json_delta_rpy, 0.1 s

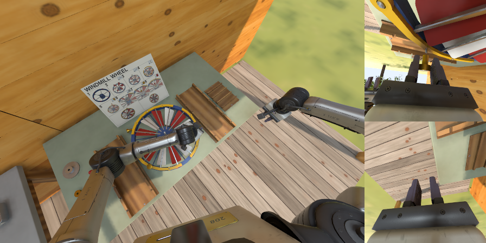R 356 -508 193, 0 1 -100, 95 32 0, 22. L 409 -154 122, 33 -51 -80, 83 55 -1, 27. Base. Head -15 69. Camera 214 -14 800, 35 -9 -93, -26 -97 0

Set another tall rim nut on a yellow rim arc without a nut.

{"left": {"position": {"x": 0.2, "y": 0.0, "z": -1.1}, "grip": 0.00}}
